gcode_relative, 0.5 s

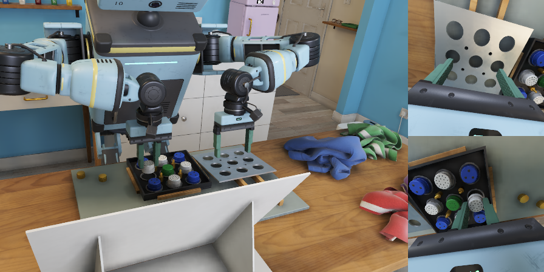R 427 -81 64, 0 -1 -100, 1 -100 1, 30. L 432 179 62, 12 1 -99, 2 -100 -1, 94. Base. Camera 1213 -309 557, -80 40 -44, 41 91 8

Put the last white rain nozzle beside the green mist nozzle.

T1 G91 G1 X0.7 Y1.2 Z-7.7 A0.0 B0.0 C0.0 S19.7
